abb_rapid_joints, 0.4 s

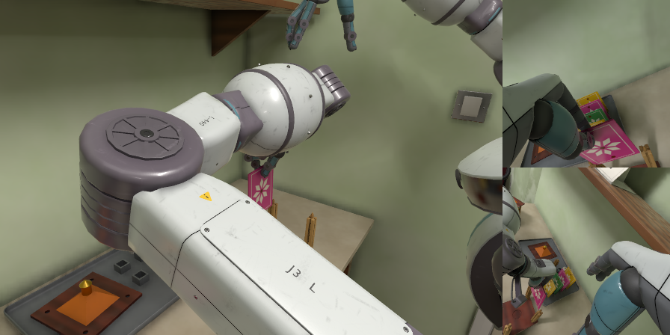R joints 28 123 43 84 134 -85 -12, 598 -417 1398, 0 0 -100, 82 57 0, 119, tips 21 -14 152, 30 130 154, 6 130 155. L joints 146 3 -84 99 69 -99 101, 659 -260 1101, 11 -7 -99, -99 -13 -10, 0, tips 22 -50 153, 25 -68 154, 9 -55 79. Torso joints 290. Base. Camera 283 417 1411, 48 -80 -37, -85 -53 4
T_ROB_R: MoveAbsJ [28.1,123.2,42.9,84.5,134.3,-85.3,-12.4], vmax, fine, tool0;
T_ROB_R: g_MoveTo 119.0;
T_ROB_R: Set_thumb [21.3,-13.6,151.9];
T_ROB_R: Set_index [29.9,129.6,153.6];
T_ROB_R: Set_middle [5.8,130.3,154.5];
T_ROB_L: MoveAbsJ [146.1,3.0,-83.8,99.1,68.5,-99.3,101.4], vmax, fine, tool0;
T_ROB_L: g_MoveTo 0.0;
T_ROB_L: Set_thumb [21.6,-50.4,152.6];
T_ROB_L: Set_index [24.7,-68.3,154.1];
T_ROB_L: Set_middle [8.9,-55.3,78.8];
Set_torso [289.8];
Set_base [0.0,0.0,0.0];

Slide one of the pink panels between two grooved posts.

T_ROB_R: Set_thumb [21.2,-13.5,151.9];
T_ROB_R: Set_index [30.0,129.5,153.6];
T_ROB_L: MoveAbsJ [146.8,0.3,-84.7,96.4,68.9,-100.9,99.6], vmax, fine, tool0;
T_ROB_L: Set_thumb [23.4,-61.4,148.7];
T_ROB_L: Set_index [26.5,-57.1,150.0];
T_ROB_L: Set_middle [8.9,-55.3,78.7];
Set_base [0.1,0.0,0.0];
